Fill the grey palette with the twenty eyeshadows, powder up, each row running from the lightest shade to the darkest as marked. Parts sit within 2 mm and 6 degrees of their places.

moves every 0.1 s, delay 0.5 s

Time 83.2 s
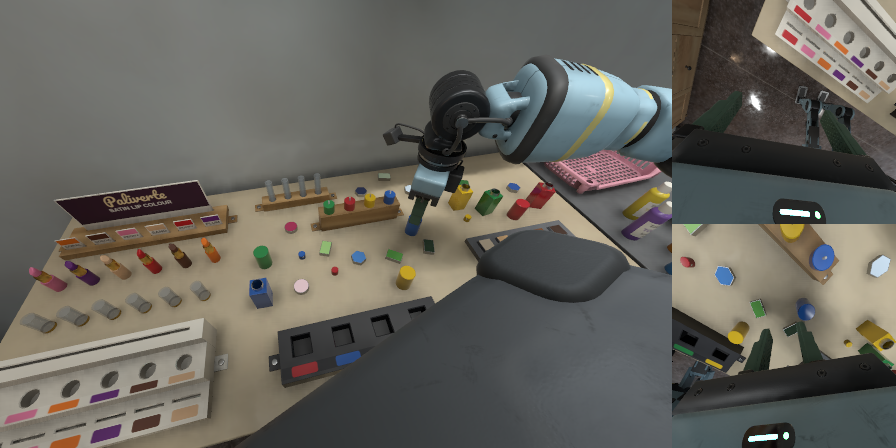C550 R538597335500600499548501588034e613540318 L395574225500600500585500552110e382523149 E468550

R446500508500515500500
R446502508500515500500
R447505508500515501500
R453513508500515501500e454503502
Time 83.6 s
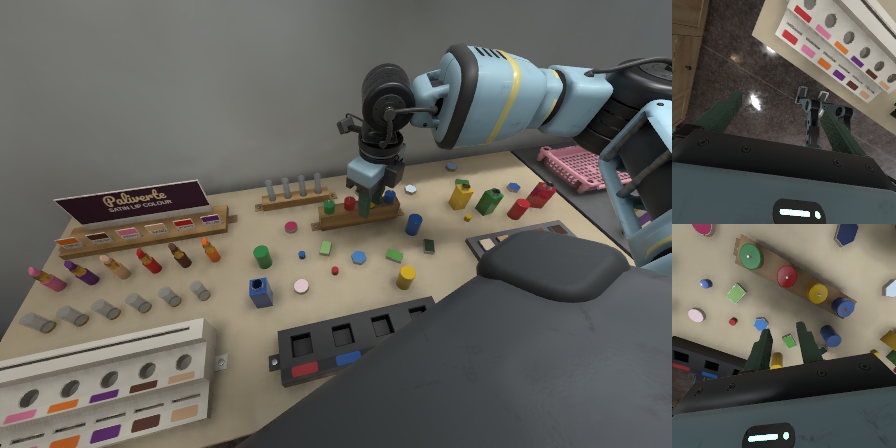C550 R515596339500600500566500575034e591539329 L395574225500600500585500552110e382523149 E468550

R460523507500514500500
R470528505501511500500
R480528503501508500500
R490520503500505501500
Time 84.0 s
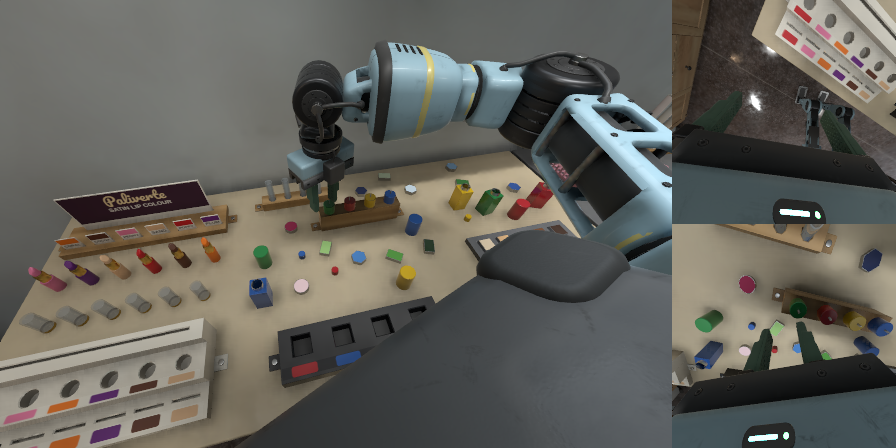C550 R491597343500600499582500558034e568539334 L395574225500600500585500552110e382523149 E468550

R497511502
R499503501
hold
hold
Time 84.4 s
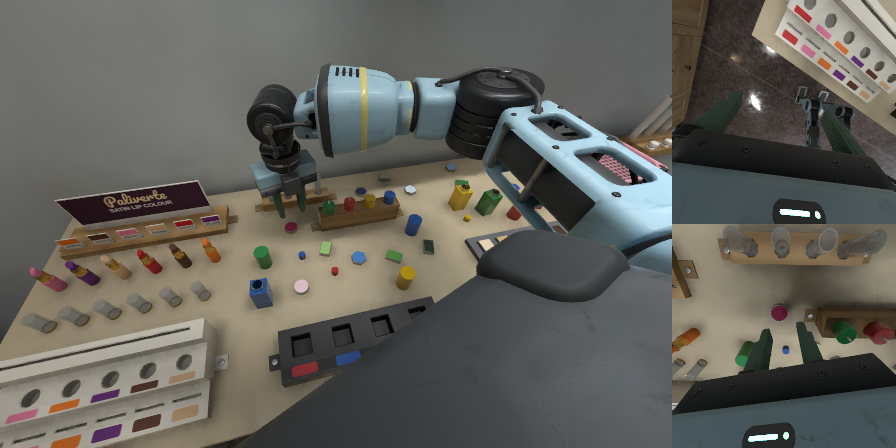C550 R477608345501600500590499543034e553544333 L395574225500600500585500552110e382523149 E468550

hold
hold
R501504500500500500507
R501509500
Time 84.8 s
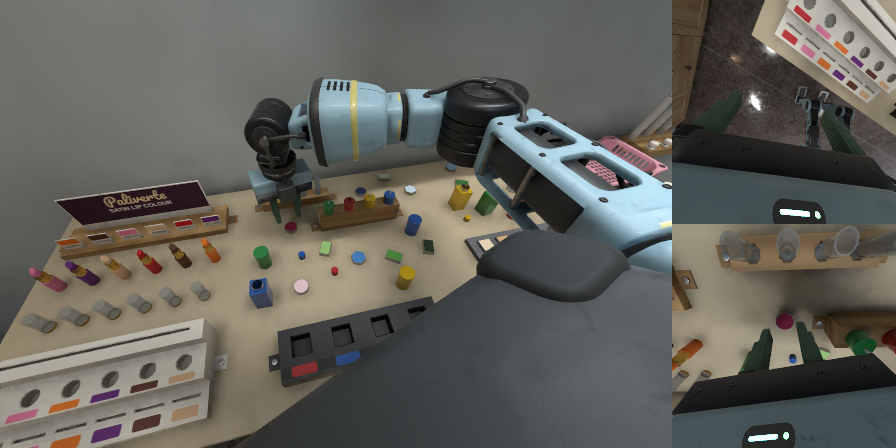C550 R476611346500600500591500541034e552546333 L395574225500600500585500552110e382523149 E468550

R501513499
R501514500
R500514500
R500513500
R500510500
R500506500
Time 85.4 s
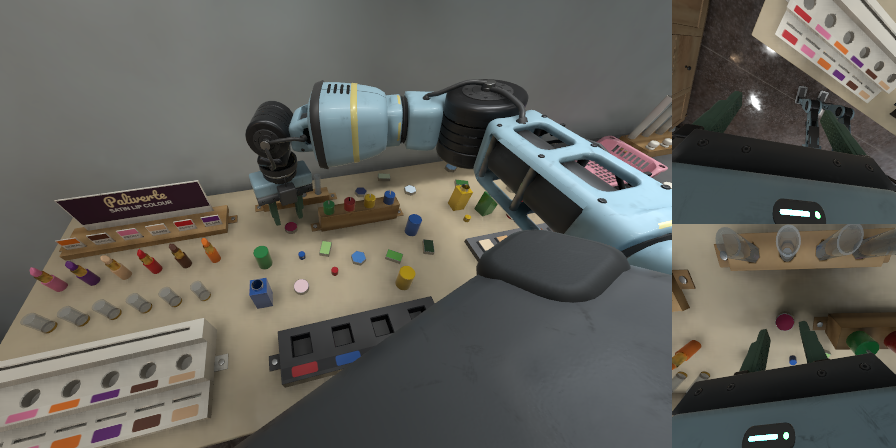C550 R477613346500600499591500541041e552547333 L395574225500600500585500552110e382523149 E468550

R500503500
hold
hold
hold
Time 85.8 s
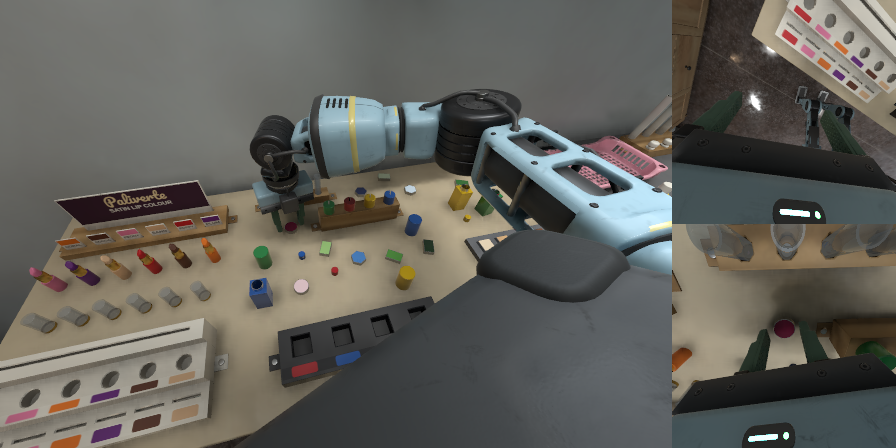C550 R477619346500600500591500541041e551550333 L395574225500600500585500552110e382523149 E468550

R500500500500500500485
hold
hold
hold
R500499500
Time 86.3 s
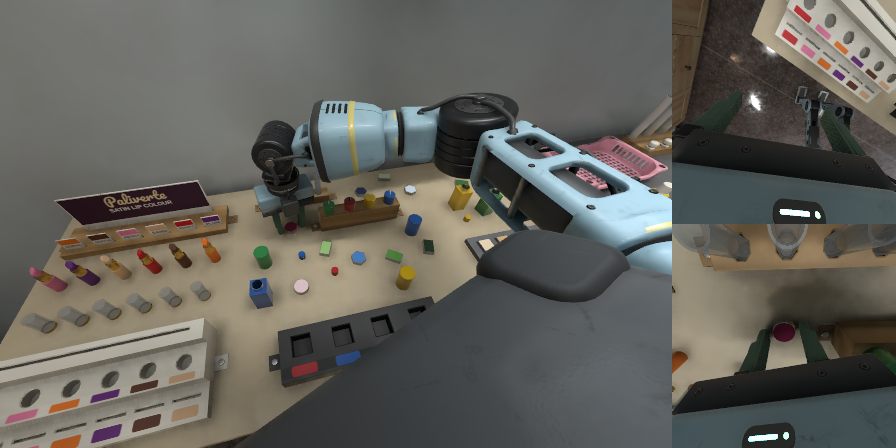C550 R477620346500600500591500541041e551551333 L395574225500600500585500552110e382523149 E468550

R500498500
R501492500
R502482500500501500500
R505470499500503500500
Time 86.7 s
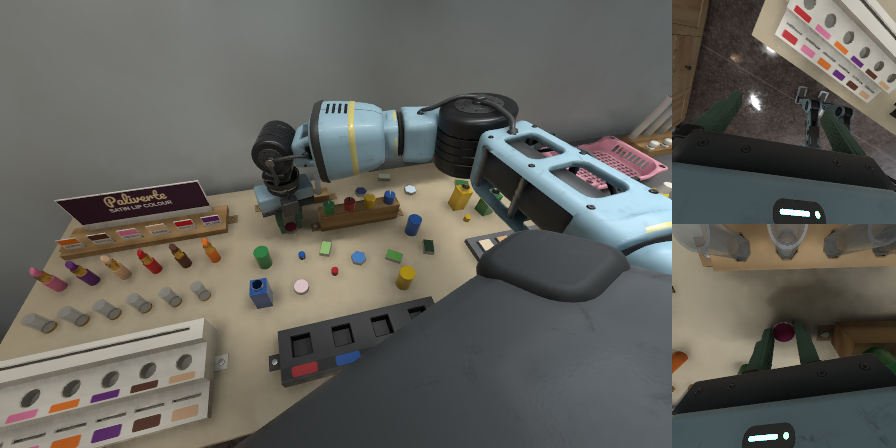C550 R477620346500600500591500541029e551551333 L395574225500600500585500552110e382523149 E468550

R510459498500504500500
R517457498500506500500
R525461497500508500500e526478502
R534471496500509499500
